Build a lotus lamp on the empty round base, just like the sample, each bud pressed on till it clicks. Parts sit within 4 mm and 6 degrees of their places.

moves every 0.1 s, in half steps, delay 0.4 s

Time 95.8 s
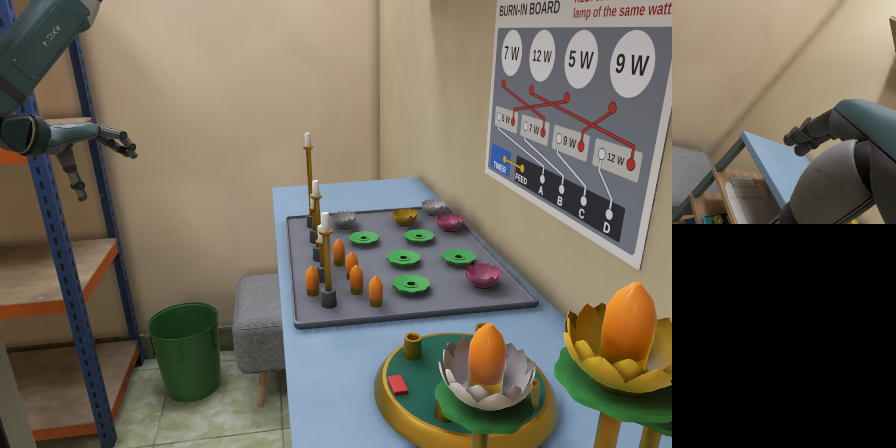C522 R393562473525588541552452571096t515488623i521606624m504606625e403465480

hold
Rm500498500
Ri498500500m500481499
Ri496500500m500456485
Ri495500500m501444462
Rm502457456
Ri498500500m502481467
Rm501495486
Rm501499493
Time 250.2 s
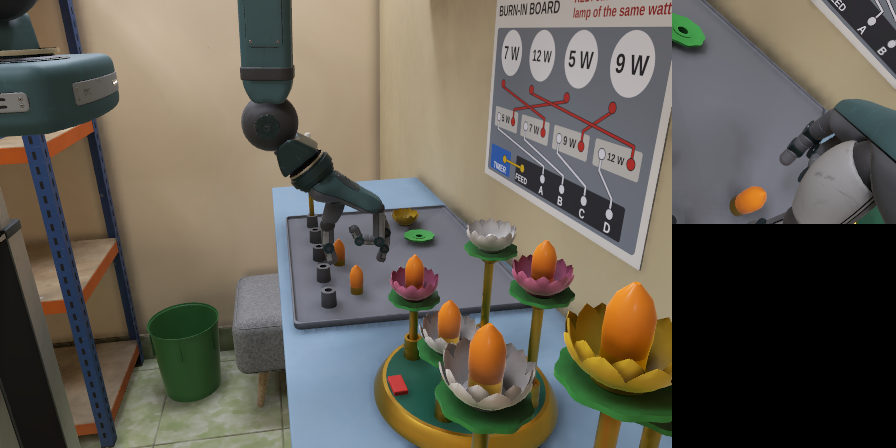C522 R507586422500600500600500502035t515512625i515580625m506543574e473445417

R500508500t500504500i500495500
Rt500504500i500495500
R500500500t500504500i500495500
Rt500505500i500495500
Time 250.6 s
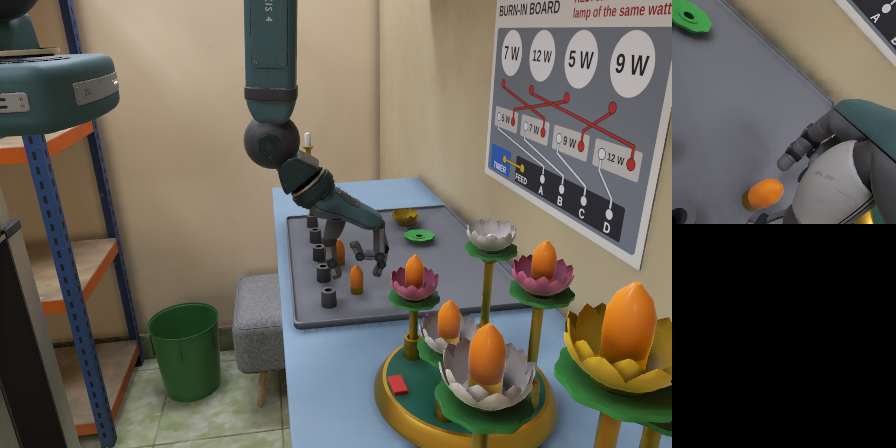C522 R506591422500600500600500502027t515516625i515574625m506543574e476450417

Rt500505500i500495500
Rt500505500i500495500
Rt500505500i500495500
Rt500505500i500495500
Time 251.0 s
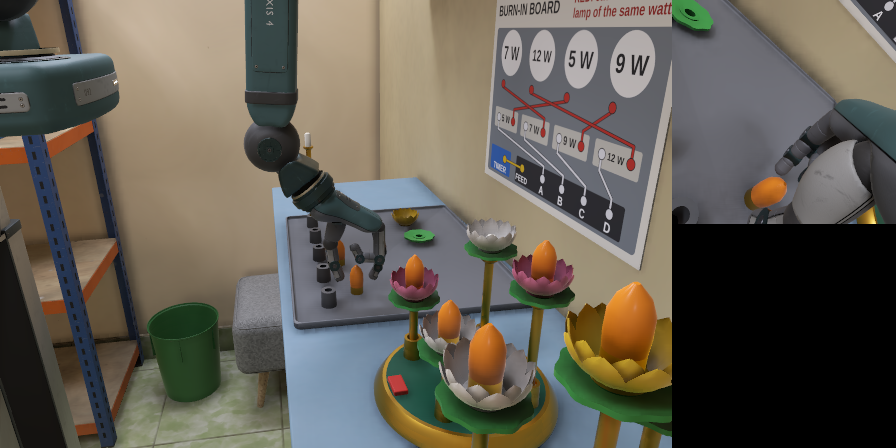C522 R506591422500600500600500502021t515520625i516569625m506543574e476451417

Rt500505500i500495500
Rt499505500i500495500
Rt499505500i500494500
Rt500503499i500496499
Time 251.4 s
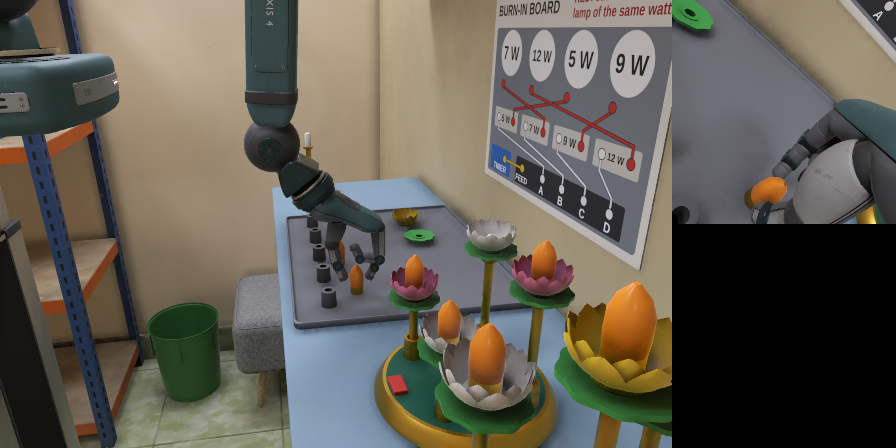C522 R507591422500600500600500502012t516526625i516563626m506543574e476451417

Rt501509497i501491496m500500498
Rt502515495i503486494m500500497
Rt502517495i503485494
Rm500500497
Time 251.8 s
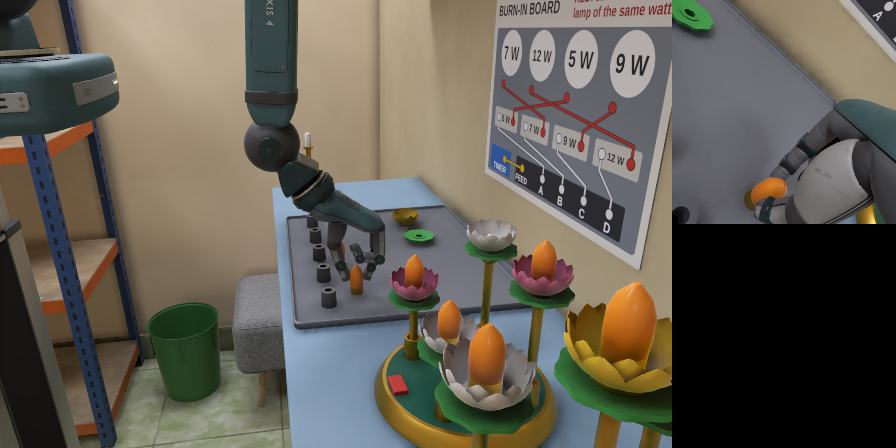C522 R507591422500600500600500502008t515529625i515560626m506543574e476451417

Rm500500497
Rm500500497
R500496500m500500497
R502474499
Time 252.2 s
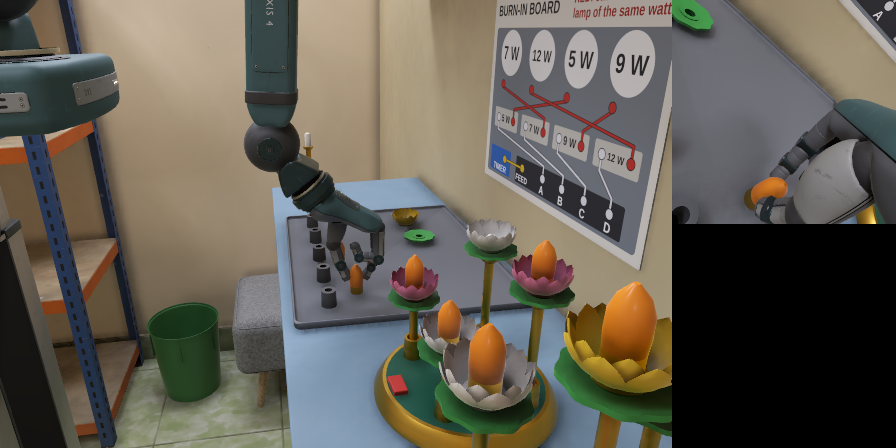C522 R507591422500600500600500502007t515530624i517559625m506544571e476451417

R505450492500502500500m500500497
R515428479500506500500
R528416465500510500500t503516495m500500497
R537418454500512500500
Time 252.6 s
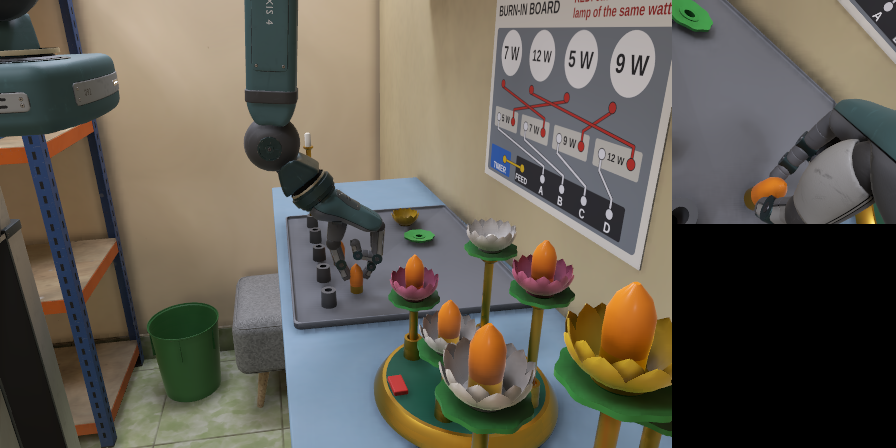C522 R507588421500600500600500502007t515530624i517559625m506544567e475448417

R544422447500512500500
R547426441500512500500m500501498
R548430435500514500500
R552436433500514500500
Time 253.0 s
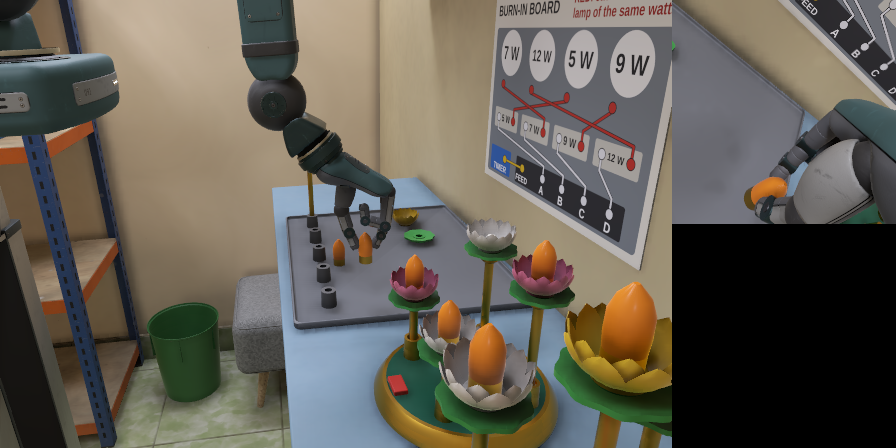C522 R513570413501600500600499494006t516530624i517559625m506544564e466433413

R555440431500512500500
R557444427498512501500
R558450424500512500500
R558460424500512500500
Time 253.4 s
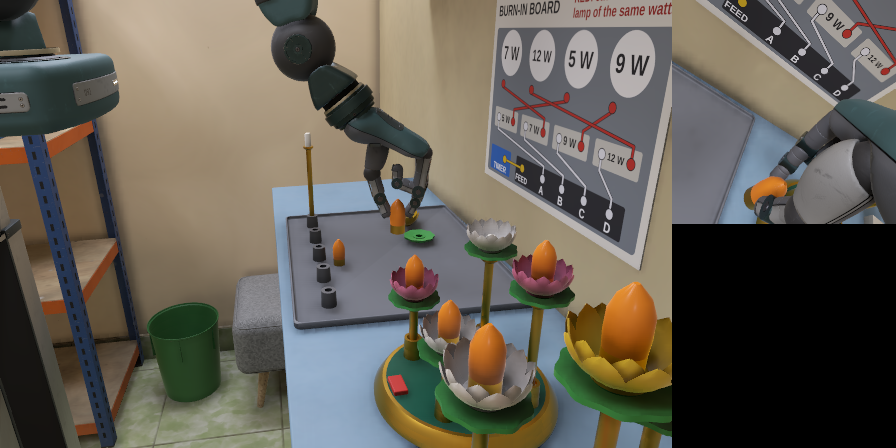C522 R523557402501600500599499485007t516530624i517559625m506545563e458424407

R555474426500512500500
R543498441500508500500
R528518463499504498500
R512520482499502498500
